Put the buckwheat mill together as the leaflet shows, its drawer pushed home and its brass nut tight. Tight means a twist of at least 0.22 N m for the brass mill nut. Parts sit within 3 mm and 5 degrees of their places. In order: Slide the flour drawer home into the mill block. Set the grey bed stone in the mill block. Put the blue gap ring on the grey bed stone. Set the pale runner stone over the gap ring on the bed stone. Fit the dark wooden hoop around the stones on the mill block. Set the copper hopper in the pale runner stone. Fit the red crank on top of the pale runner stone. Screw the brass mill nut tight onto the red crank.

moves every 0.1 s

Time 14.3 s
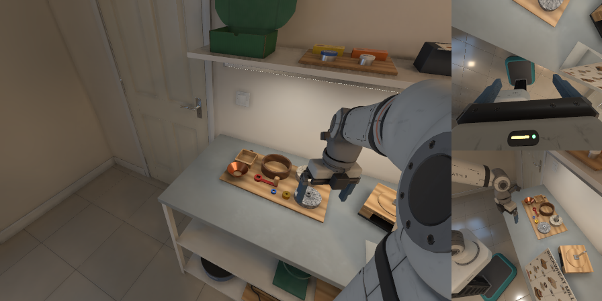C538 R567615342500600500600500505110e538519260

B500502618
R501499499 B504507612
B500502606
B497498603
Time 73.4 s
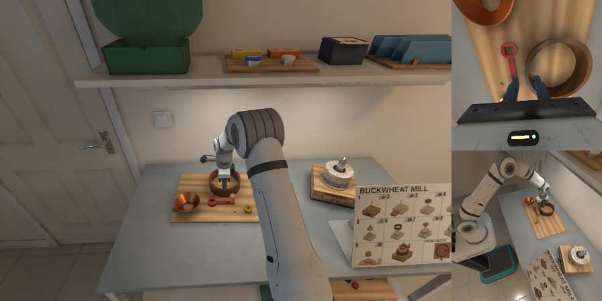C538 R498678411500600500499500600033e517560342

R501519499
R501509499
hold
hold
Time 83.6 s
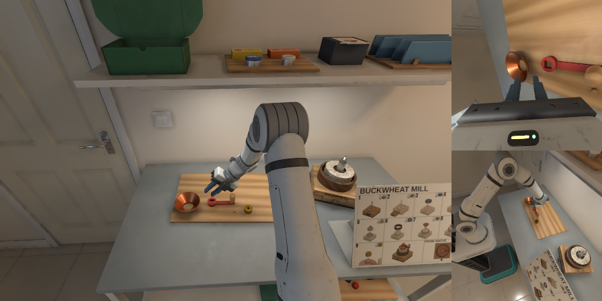C538 R479672397433574499574567502026e527555340

hold
hold
hold
R495514500
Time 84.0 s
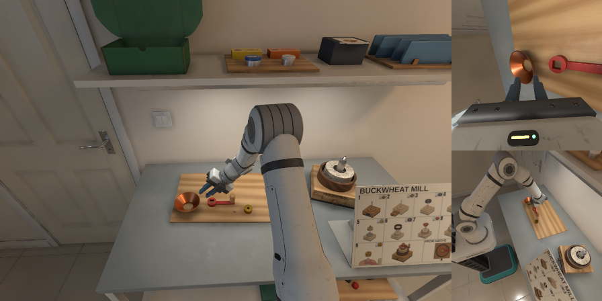C538 R476672396431573499573569501026e525556340

R489528500
R486533500
R486526500
R489517499
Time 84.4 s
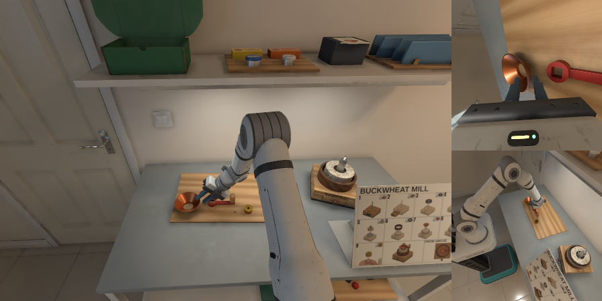C538 R471684396431573499573569501026e522564345

R491511500
hold
R499501500
hold
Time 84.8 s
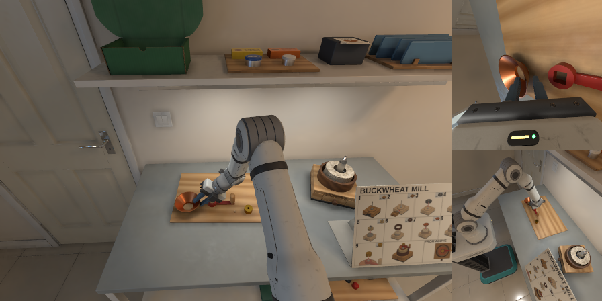C538 R468687396431573499573569501026e520566347

R500500500500500500474
hold
hold
hold
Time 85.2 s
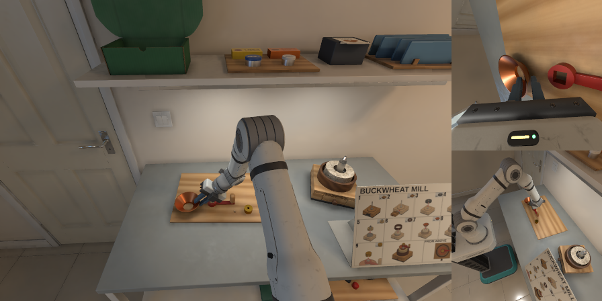C538 R468687396431573499573569501013e520566347

hold
hold
hold
hold
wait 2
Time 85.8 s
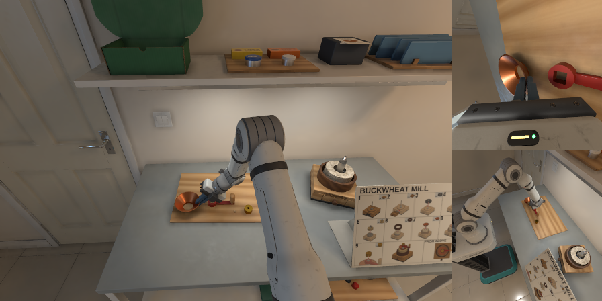C538 R468687396431573499573569501004e520566347

R500490500
R502479500
R510469501500502501500
R522466501500503501500
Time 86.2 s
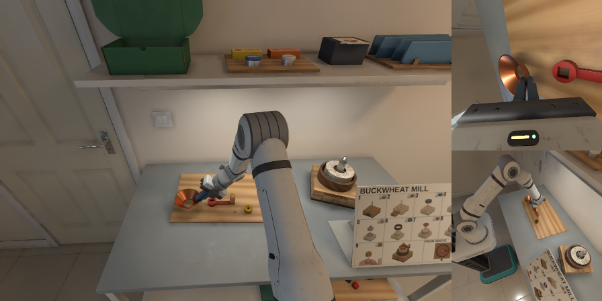C538 R470680396431573500573569501004e521561343

R537471504500505500500
R548478505500506500500
R553483506499507501500
R554484506499507500500
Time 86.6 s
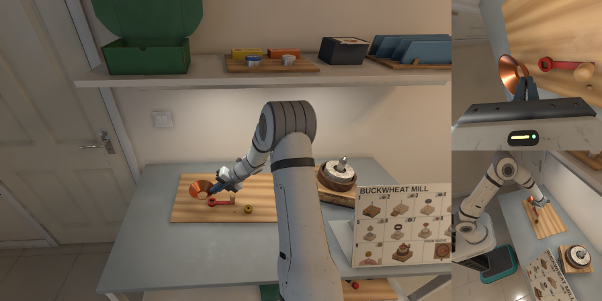C538 R488670398431572505572569494004e532553338

R553484506500507500500
R553483506500507500500
R553483507500507500500
R553484507500507500500
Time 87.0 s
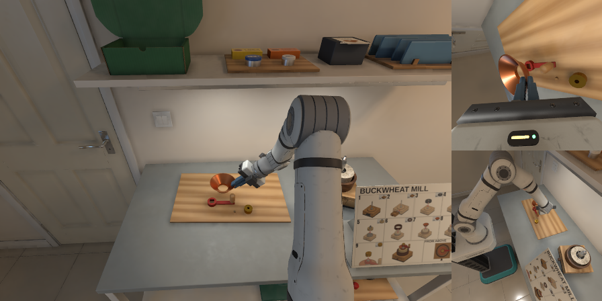C538 R510663401432572512571569487004e544549334

R553484506500508500500
R554483506500508500500
R554484506500507500500
R553484506500507500500
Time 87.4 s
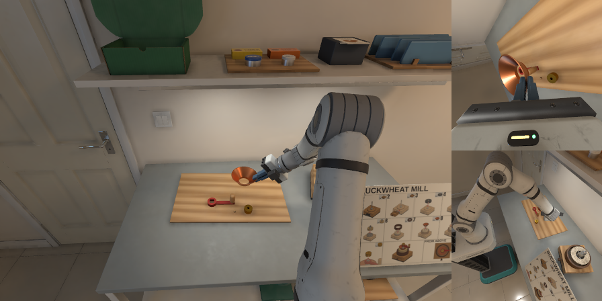C538 R533656404434572520569569479004e555546330

R553484507500507500500
R554483506500507500500
R554484506500508500500
R554484506501508500500
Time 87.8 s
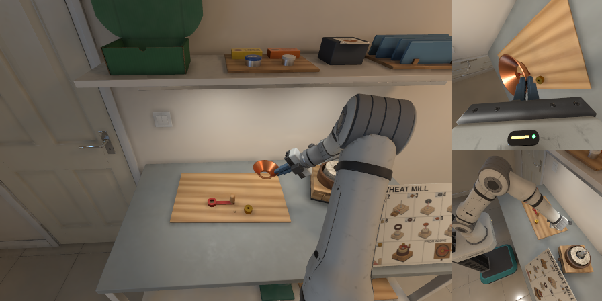C538 R556649407436573526567569472004e565546326

R553484506500507500500
R553483507500507500500
R553484507500507500500
R554484506500507500500
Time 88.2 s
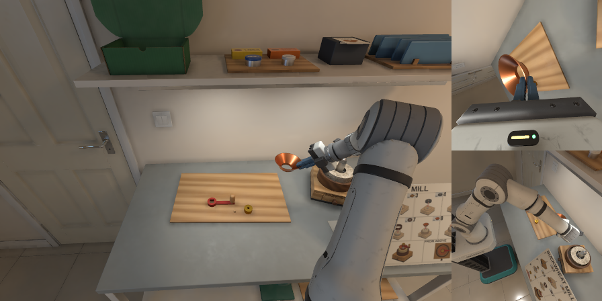C538 R578643409440573533564569465004e574548323

R554484506500508500500
R554483506501508500500
R553484506501507500500
R554483506500507500500
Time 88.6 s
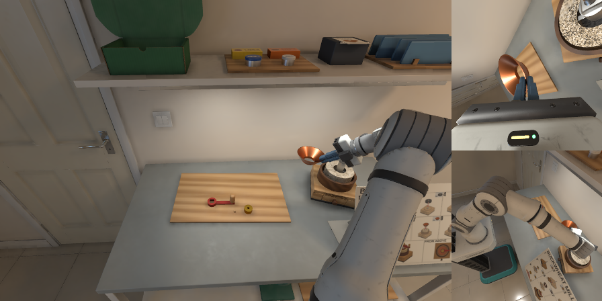C538 R601636412443573539560569459004e583553322

R554484507500508500500
R554484506501508500500
R554484506501507500500
R553486506500507500500
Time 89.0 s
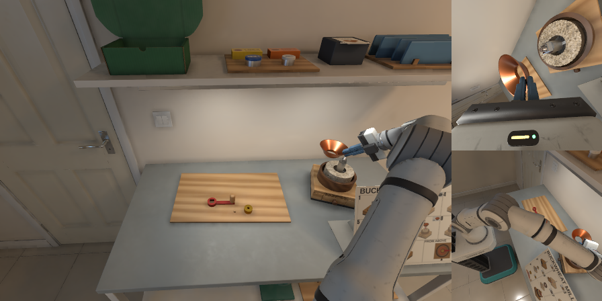C538 R624629415448573545555569453004e593561322

R545501506500508500500
R533516504501508500500
R517515502501506500500
hold
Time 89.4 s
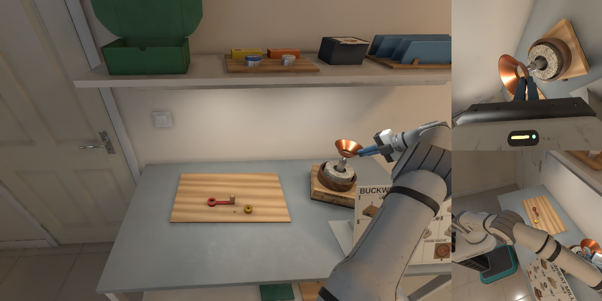C538 R638632416453572550550569447004e600570323

hold
R499500500
hold
R500504500
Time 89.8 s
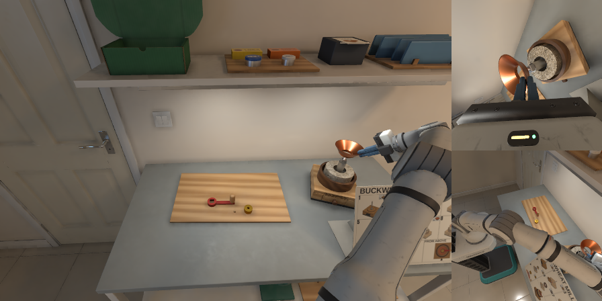C538 R638633416453573550550569447004e600570323

R500507499501500499500
R500512499
R501514500
R500517500
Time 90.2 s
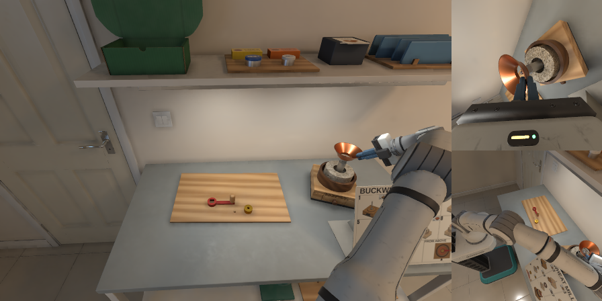C538 R638637416454573551550569447004e601571324

R500518500
R500524499
R500530499
R500530500
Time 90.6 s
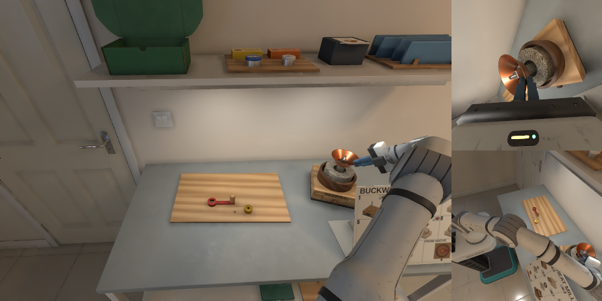C538 R638647416454573551550569447004e602575325

R500523500
R500516500
R500511499
R500506499
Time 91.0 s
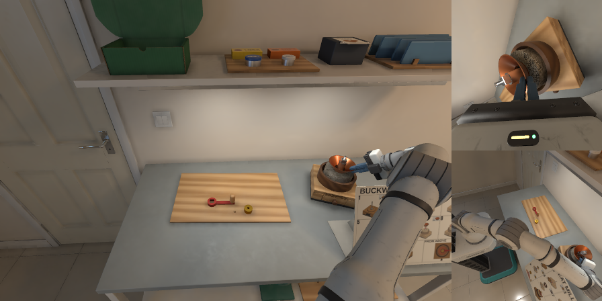C538 R638656416454573551550569447004e603578326

hold
hold
R500501500499500500510
hold
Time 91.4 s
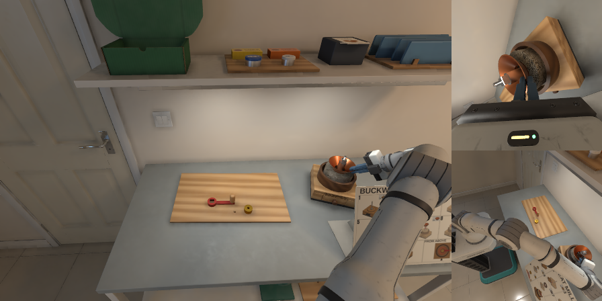C538 R638656416454573551550569447004e603578326

hold
hold
hold
hold
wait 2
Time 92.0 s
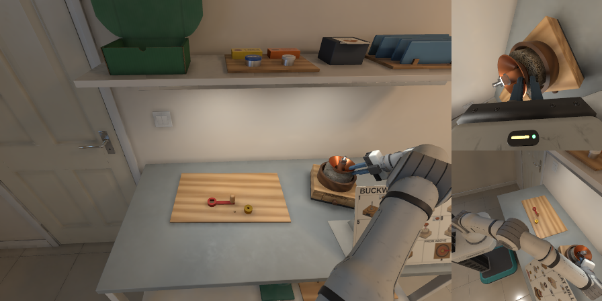C538 R638656416454573551550569447014e603579326

hold
hold
R506490493
R510479486
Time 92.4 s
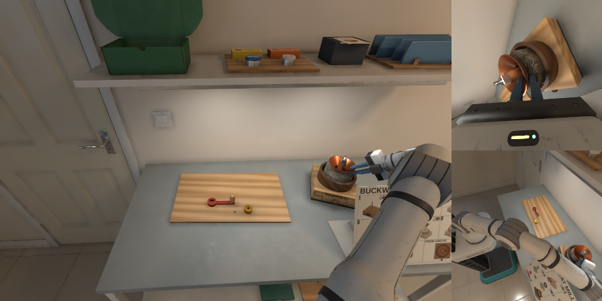C538 R640654414454573551550568447014e604578325

R501468484500501498500
R486465487499502496504
R466472492497502494500
R452485495496503494510
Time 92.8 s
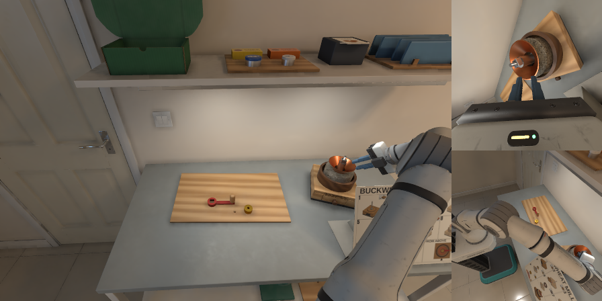C538 R632642410460577550553564444022e597563320

R445495497496503493500
R444499496497503493505
R444500496497503494500
R444500496496503494506
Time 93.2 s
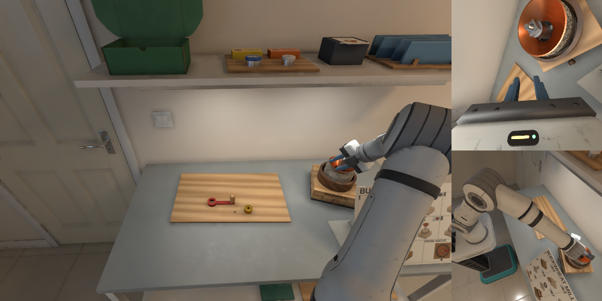C538 R608641409470582548555556439033e580546317

R444500496496503494500
R443500496496503493505
R444501496496503493500
R444501496496503494506
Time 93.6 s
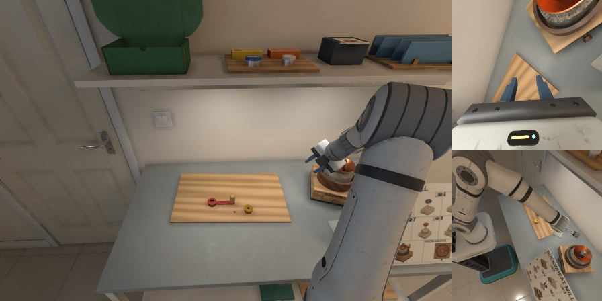C538 R585642407481587545558547433044e564537313

R444501496496503494500
R444500496496503494505
R444500496496503494500
R444500496496503494506
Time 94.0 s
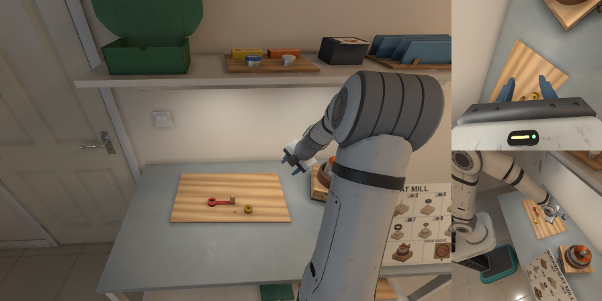C538 R561642405491591541558538428055e550532310

R445502496496503494500
R445504496495503494505
R445509496495504494500
R446513496495504494500
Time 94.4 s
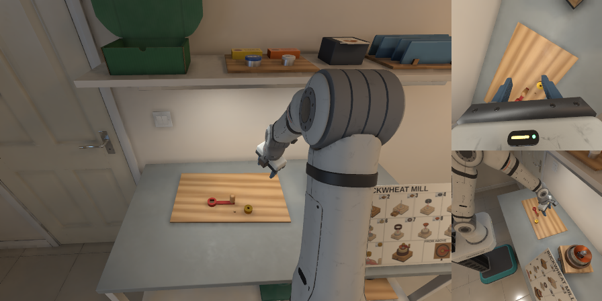C538 R538644403501594535558528423062e539531310

R448519496496504495500
R450523497496504495500
R452529497495504494500
R454532497495503494500
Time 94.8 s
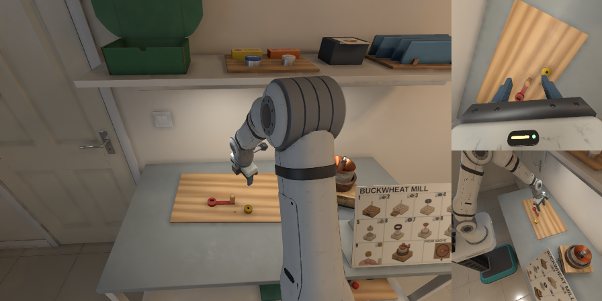C538 R517655402511595528556517419062e527535317

R455534496495503495500
R456535496496503495500
R457536496496504495500
R456536496495504495500
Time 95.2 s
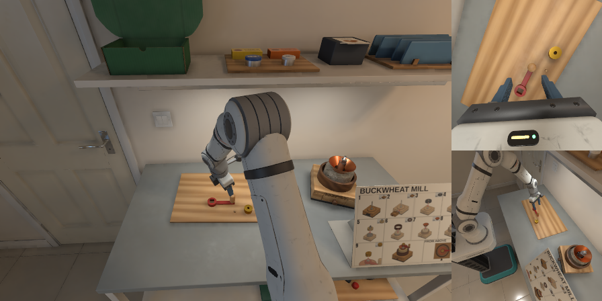C538 R498670400520596521552508415062e513545327

R456535496495503495500
R459533496496503495500
R474521498497502497500
hold
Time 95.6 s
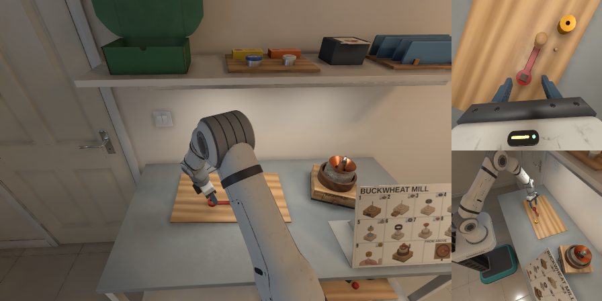C538 R485681399526595514549499413062e501557333

hold
R501499499
R499502500
R498515504500499500500
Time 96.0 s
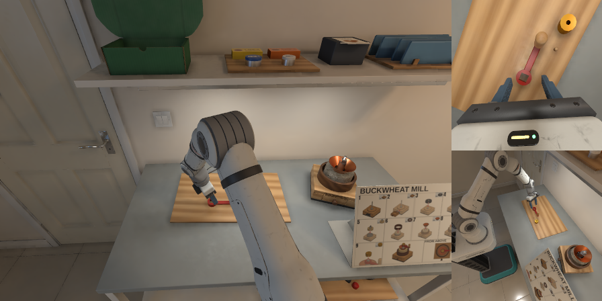C538 R485682399526596514550500413062e500558334

R498528507500498500500
R498529506
R499521503
R500510500
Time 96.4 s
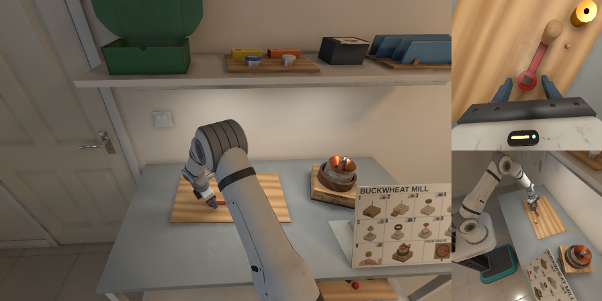C538 R484692401526596515551499414062e498565338

hold
hold
R500499500501500500460
R500499500501500500460
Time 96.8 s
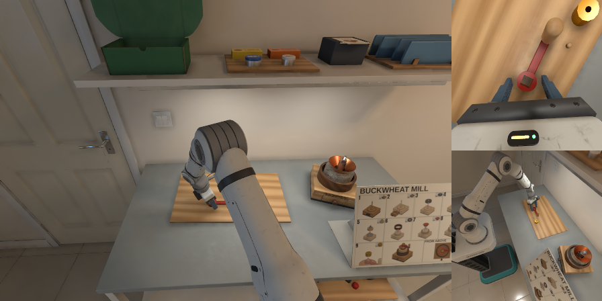C538 R484693401526595515551500414062e498566339

R500500500500500500460
hold
R501500500500500500460
R500499500500500500460
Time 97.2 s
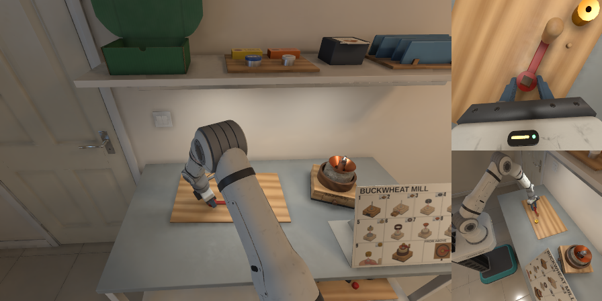C538 R484693401526595515551500414041e498566339

R500499500500500500490
R500499500500500500490
R500499499500500500490
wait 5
R500489500
